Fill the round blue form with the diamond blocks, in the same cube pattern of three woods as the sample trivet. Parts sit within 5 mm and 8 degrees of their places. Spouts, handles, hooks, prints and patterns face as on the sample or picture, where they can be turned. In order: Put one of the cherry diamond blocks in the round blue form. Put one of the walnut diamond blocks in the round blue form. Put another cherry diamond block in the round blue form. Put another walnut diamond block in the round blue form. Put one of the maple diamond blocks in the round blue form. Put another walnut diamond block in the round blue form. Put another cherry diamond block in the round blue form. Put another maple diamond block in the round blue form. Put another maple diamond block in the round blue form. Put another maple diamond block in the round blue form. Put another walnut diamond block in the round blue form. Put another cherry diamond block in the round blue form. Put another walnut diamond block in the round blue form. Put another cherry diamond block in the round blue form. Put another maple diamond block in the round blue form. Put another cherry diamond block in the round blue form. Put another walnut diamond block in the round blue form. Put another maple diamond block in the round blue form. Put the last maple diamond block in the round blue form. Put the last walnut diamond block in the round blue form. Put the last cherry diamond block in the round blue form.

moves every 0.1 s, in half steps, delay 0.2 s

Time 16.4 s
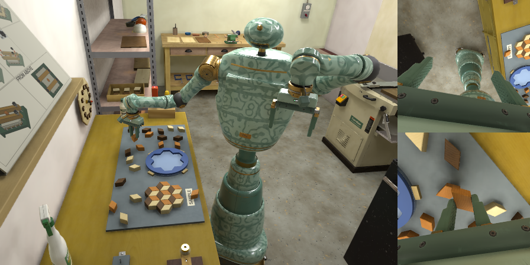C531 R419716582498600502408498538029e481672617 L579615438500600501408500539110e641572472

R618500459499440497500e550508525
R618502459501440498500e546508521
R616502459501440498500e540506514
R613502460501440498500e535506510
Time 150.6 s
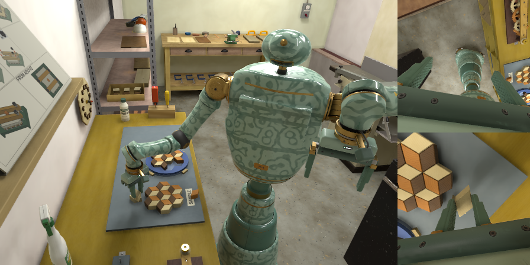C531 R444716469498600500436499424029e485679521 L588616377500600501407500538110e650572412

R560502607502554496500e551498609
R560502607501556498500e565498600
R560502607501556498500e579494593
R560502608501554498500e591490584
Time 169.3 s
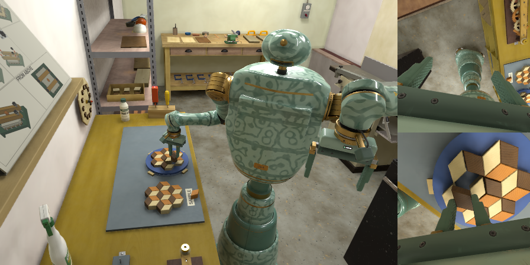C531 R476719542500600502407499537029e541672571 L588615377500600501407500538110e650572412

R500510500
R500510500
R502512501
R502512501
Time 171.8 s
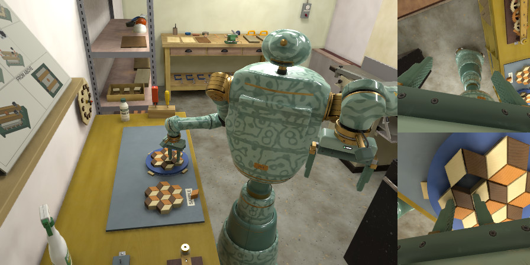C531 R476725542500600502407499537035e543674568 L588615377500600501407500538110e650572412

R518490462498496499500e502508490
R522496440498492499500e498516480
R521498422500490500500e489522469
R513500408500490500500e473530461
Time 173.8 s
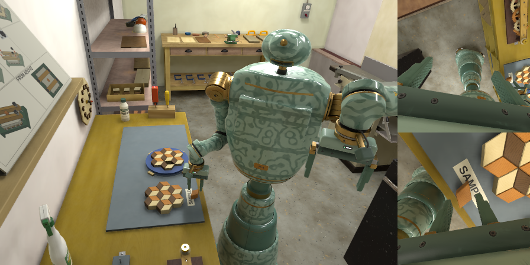C531 R504724486499600500401499515043e540686546 L588615377500600501407500538110e650572412

R499518502
R502512501
R502506501500500500480
R500502500
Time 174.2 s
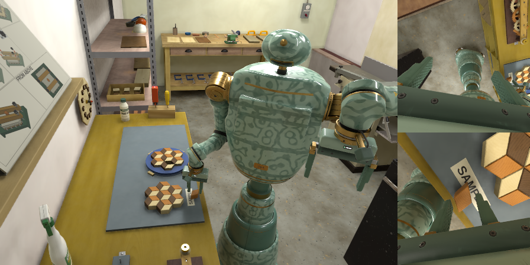C531 R504728486499600501401499516043e538686548 L588615377500600501407500538110e650572412

hold
hold
hold
R500498500498500499492
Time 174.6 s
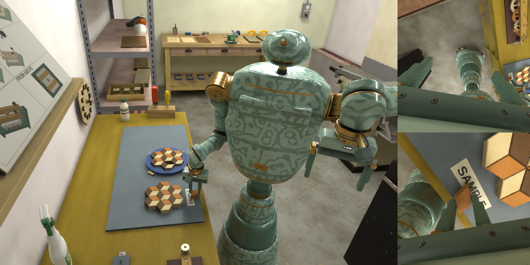C531 R504729486499600501401499516029e537686548 L588615377500600501407500538110e650572412

hold
R500500500500500500500
hold
hold
Re479498509
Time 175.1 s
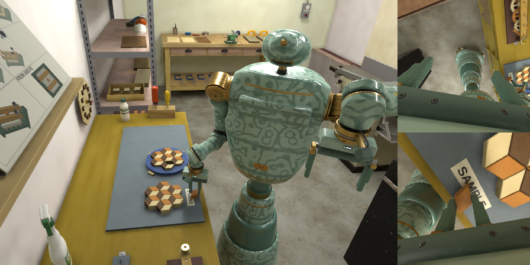C531 R504729486499600501401499516029e537686548 L588615377500600501407500538110e650572412

Re450496523
Re428492529
Re420490528
R500498500e415486524
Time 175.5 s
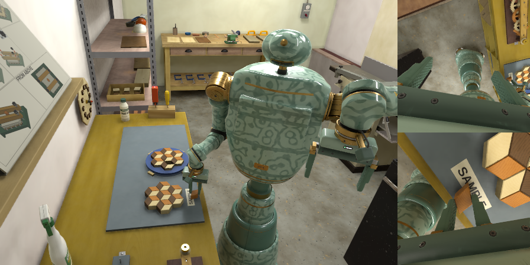C531 R504729486499600501401499516029e532685550 L588615377500600501407500538110e650572412

Re413480519
Re413476512
R499490502e417474507
R498464504e439480501
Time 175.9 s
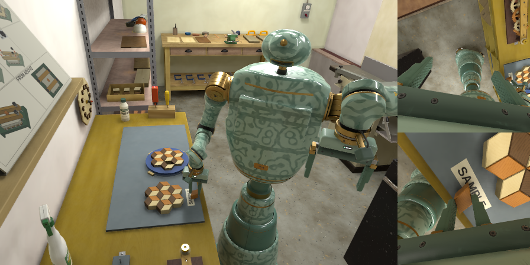C531 R504729486499600501401499516029e514682556 L588615377500600501407500538110e650572412

R493444506501506498500e466488499
R479444515501518498500e479488504
R456454529500530500500e482480523
R431468548500544500500e488470545
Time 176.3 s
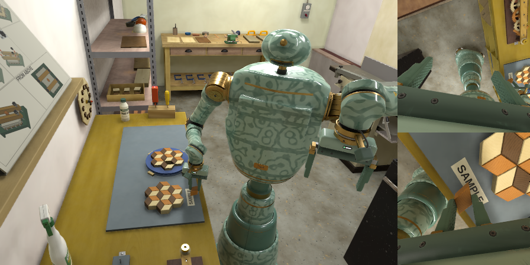C531 R504722486500600501402500518029e501678557 L588615377500600501407500538110e650572412

R411480565502556501500e500462558
R397492583502564501500e522462563
R404498599501566503500e545468564
R434500614499566502500e579478560
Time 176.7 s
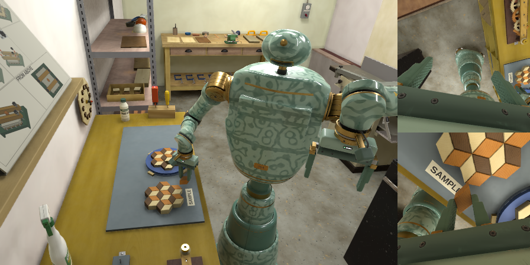C531 R490715496500600501412500548029e499672566 L588615377500600501407500538110e650572412

R467502618501566503500e601484550
R490504610502564501500e602484537
R494506595502558501500e581484524
R483510575502548501500e549490511
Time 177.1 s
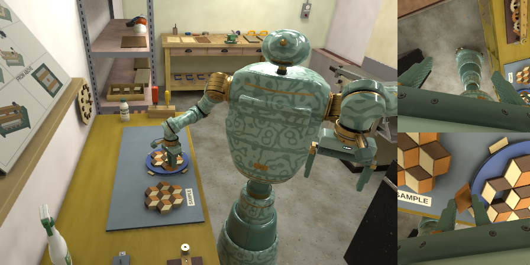C531 R475714519500600500445500584029e514666578 L588615377500600501407500538110e650572412

R474514552502536501500
R482518529502522501500
R492516514502510501500
R498508506
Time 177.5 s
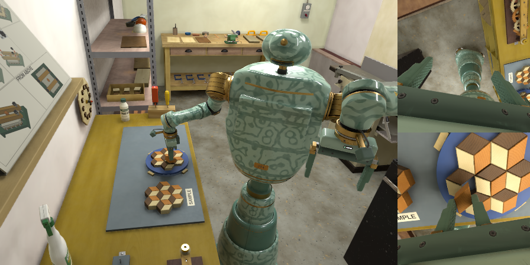C531 R472716535500600501479499598029e526664582 L588615377500600501407500538110e650572412

hold
hold
hold
R500502500
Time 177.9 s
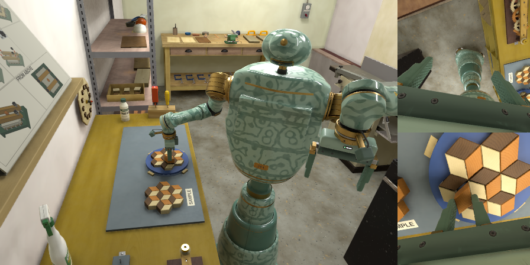C531 R470718537500600502483498599029e527665581 L588615377500600501407500538110e650572412

R500504500
R500508500
R500510500
R500512500
R502510501
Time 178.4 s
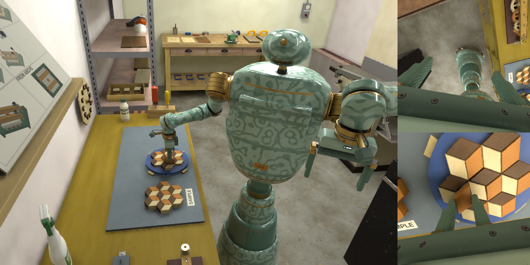C531 R470719537500600502483498599029e527665580 L588615377500600501407500538110e650572412

R502510501
R500510500
R500512500
R500512500
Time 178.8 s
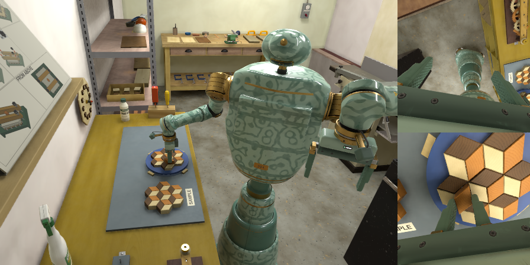C531 R470722537500600502483498599029e528667580 L588615377500600501407500538110e650572412

R500508500
R500506500
hold
R500502500
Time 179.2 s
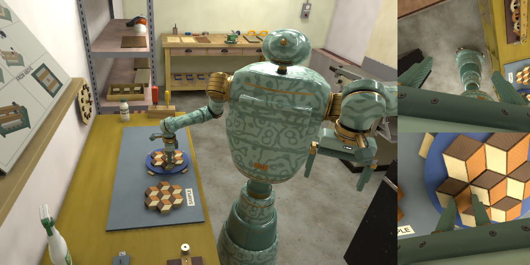C531 R470724537500600502483498599029e528668579 L588615377500600501407500538110e650572412

hold
hold
R501500503500500500510
R501500503500500500506
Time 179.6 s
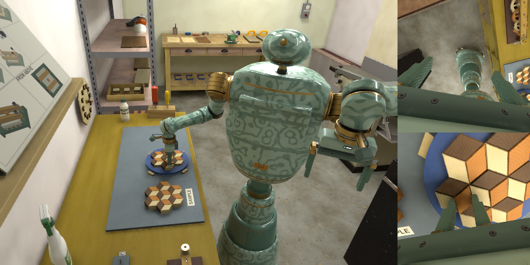C531 R470725537500600502483498599029e529668578 L588615377500600501407500538110e650572412

R500500500
hold
hold
hold
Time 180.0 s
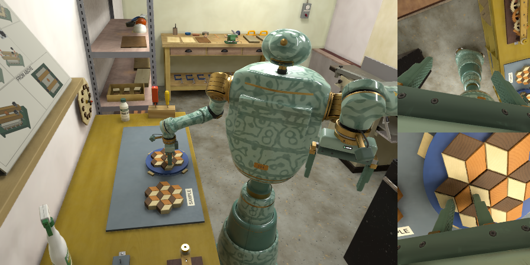C531 R470725537500600502483498599035e529668578 L588615377500600501407500538110e650572412

R500482500e498498504
R500462504500500500540e493488512
R502446516498500499540e493472527
R505436530498500499528e498458538
R507430546e512460533
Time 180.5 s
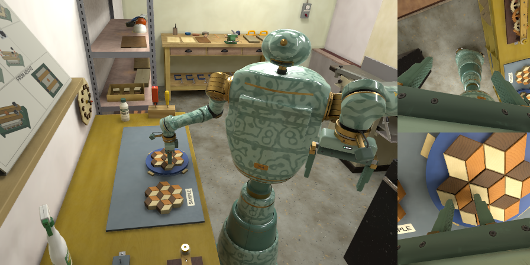C531 R470721537500600502483498599052e528667579 L588615377500600501407500538110e650572412

R506428559e528476516
R505430562e528480511
R502438559e518468520
R503452545e513474516
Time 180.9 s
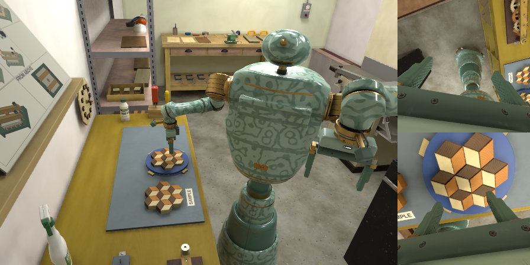C531 R471706546500600501483499599080e531659586 L588615377500600501407500538110e650572412

R508468529e513488505
R507484514e509498499
hold
hold
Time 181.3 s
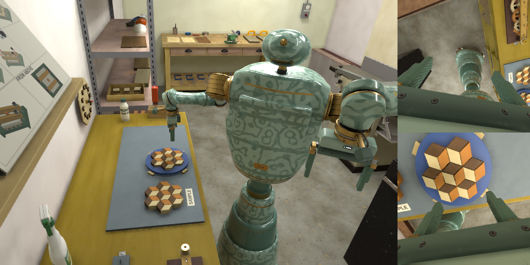C531 R472696556500600501483499599080e535655588 L588615377500600501407500538110e650572412

hold
hold
hold
hold
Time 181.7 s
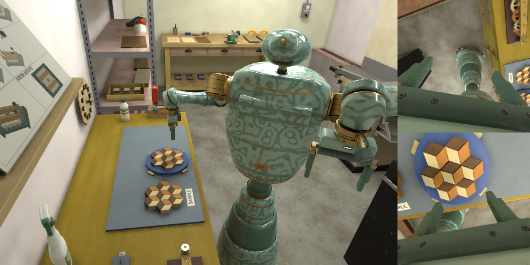C531 R473695556500600501483499599080e535655588 L588615377500600501407500538110e650572412

hold
hold
hold
hold
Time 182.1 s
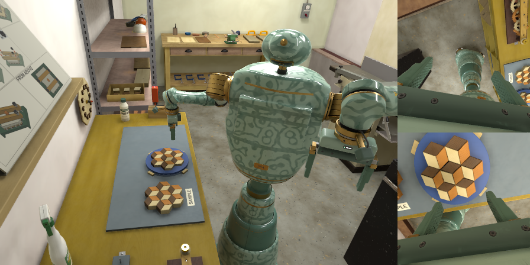C531 R473695556500600501483499599080e535655588 L588615377500600501407500538110e650572412

done
